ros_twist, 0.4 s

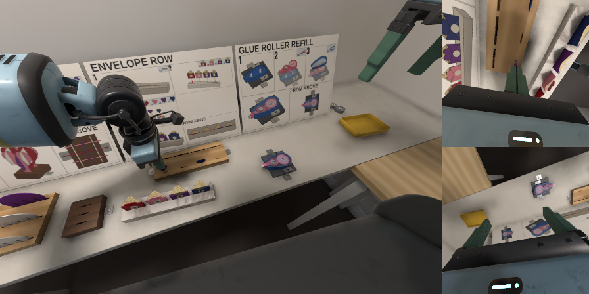R 418 -401 1102, 0 0 -100, 0 100 0, 110. L 476 100 866, 0 -1 -100, -100 -8 0, 1. Base. Camera 213 -17 1225, 62 -14 -77, -23 -97 0

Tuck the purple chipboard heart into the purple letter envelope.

right_twist: {linear: {x: 0.000, y: 0.000, z: 0.000}, angular: {x: 0.00, y: 0.00, z: 0.00}}
right_gripper: {position: 0.110}
left_twist: {linear: {x: -0.097, y: -0.046, z: 0.108}, angular: {x: 0.00, y: -0.01, z: -0.06}}
left_gripper: {position: 0.000}
cmd_vel: {linear: {x: 0.000, y: 0.000}, angular: {z: 0.000}}
